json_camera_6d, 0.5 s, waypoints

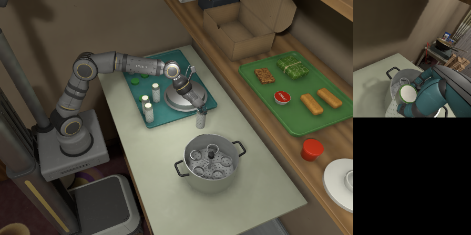R 102 -32 1200, 29 47 83, 53 65 -55, 22, tips 13 16 105, 13 62 105, 6 37 53. Base. Camera 1952, -1 -65 -76
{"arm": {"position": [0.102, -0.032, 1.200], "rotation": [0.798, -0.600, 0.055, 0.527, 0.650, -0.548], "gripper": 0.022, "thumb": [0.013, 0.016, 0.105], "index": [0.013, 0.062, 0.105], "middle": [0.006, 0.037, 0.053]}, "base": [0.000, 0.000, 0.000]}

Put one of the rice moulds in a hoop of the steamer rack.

{"arm": {"position": [0.158, 0.052, 1.189], "rotation": [0.836, -0.549, 0.013, 0.455, 0.679, -0.577], "gripper": 0.006, "thumb": [0.014, 0.033, 0.101], "index": [0.014, 0.045, 0.101], "middle": [0.006, 0.037, 0.054]}, "base": [0.000, 0.000, 0.000]}
